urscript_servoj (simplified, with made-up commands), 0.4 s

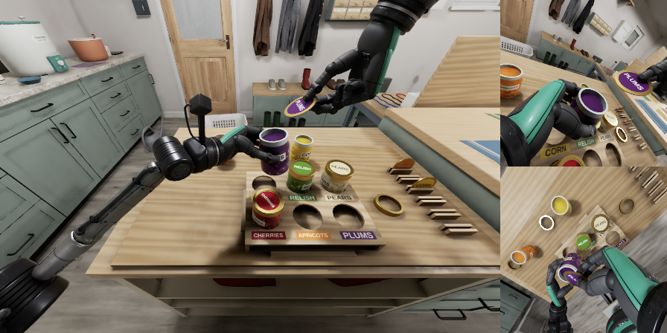R joints 143 48 -109 91 131 -87 128, 510 -120 313, -4 83 -55, 7 -55 -83, 0, tips 15 38 124, 23 54 125, 6 53 125, -10 43 56, -22 42 51. L joints 47 35 -39 123 46 -47 87, 509 -54 199, 0 -94 -35, -100 0 0, 65, tips 15 -8 125, 20 -88 125, 3 -89 125, -13 -86 122, -28 -84 109. Torso joints 183. Base. Head 0 30. Camera 180 0 434, 75 0 -67, 0 -100 0
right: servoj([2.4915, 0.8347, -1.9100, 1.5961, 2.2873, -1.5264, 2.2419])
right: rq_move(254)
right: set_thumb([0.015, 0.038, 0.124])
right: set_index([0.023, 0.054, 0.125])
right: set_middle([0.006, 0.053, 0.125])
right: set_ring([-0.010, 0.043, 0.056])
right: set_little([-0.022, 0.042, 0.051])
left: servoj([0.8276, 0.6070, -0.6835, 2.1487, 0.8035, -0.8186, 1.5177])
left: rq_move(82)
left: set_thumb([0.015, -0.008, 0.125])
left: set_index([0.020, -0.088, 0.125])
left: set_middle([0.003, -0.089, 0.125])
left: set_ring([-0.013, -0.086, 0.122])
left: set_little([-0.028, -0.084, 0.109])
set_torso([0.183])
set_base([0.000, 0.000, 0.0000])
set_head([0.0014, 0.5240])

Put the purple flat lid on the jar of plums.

right: servoj([2.4667, 0.8342, -1.9057, 1.6316, 2.3033, -1.4597, 2.3301])
right: rq_move(255)
right: set_thumb([0.016, 0.047, 0.121])
right: set_index([0.022, 0.049, 0.124])
right: set_middle([0.006, 0.048, 0.122])
left: servoj([0.8281, 0.6078, -0.6823, 2.1503, 0.8045, -0.8187, 1.5180])
left: rq_move(120)
left: set_thumb([0.018, -0.040, 0.119])
left: set_index([0.021, -0.070, 0.124])
left: set_middle([0.004, -0.079, 0.124])
left: set_ring([-0.013, -0.084, 0.122])
left: set_little([-0.028, -0.085, 0.109])
set_base([0.000, 0.000, 0.0002])
